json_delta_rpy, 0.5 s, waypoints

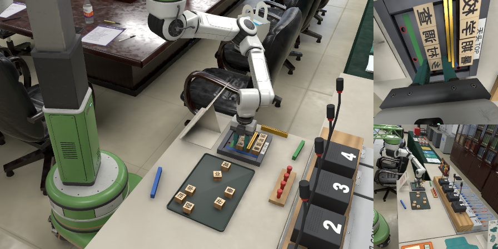R 641 -109 36, 0 1 -100, 92 -40 0, 33. Base. Camera 429 -1313 1042, -1 80 -61, 100 3 3

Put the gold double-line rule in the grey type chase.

{"arm": {"position": {"x": 23.3, "y": 17.9, "z": 47.4}, "rotation": {"roll": 0.0, "pitch": 0.0, "yaw": 12.5}}}
